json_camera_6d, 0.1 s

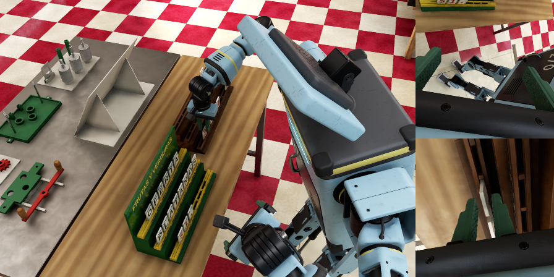R -15 -44 1655, 4 68 73, -95 -20 24, 20. L 86 202 955, -10 -1 99, 63 -77 6, 110. Base. Camera 1253, -4 -68 -73
{"right": {"position": [-0.015, -0.044, 1.655], "rotation": [-0.311, 0.706, -0.636, -0.949, -0.199, 0.243], "gripper": 0.020}, "left": {"position": [0.086, 0.202, 0.955], "rotation": [-0.766, -0.637, -0.087, 0.634, -0.771, 0.057], "gripper": 0.110}, "base": [0.000, 0.000, 0.000]}

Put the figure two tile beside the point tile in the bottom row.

{"right": {"position": [-0.015, -0.039, 1.660], "rotation": [-0.310, 0.711, -0.631, -0.949, -0.197, 0.245], "gripper": 0.020}, "left": {"position": [0.087, 0.202, 0.955], "rotation": [-0.766, -0.637, -0.087, 0.634, -0.771, 0.057], "gripper": 0.110}, "base": [0.000, 0.000, 0.000]}
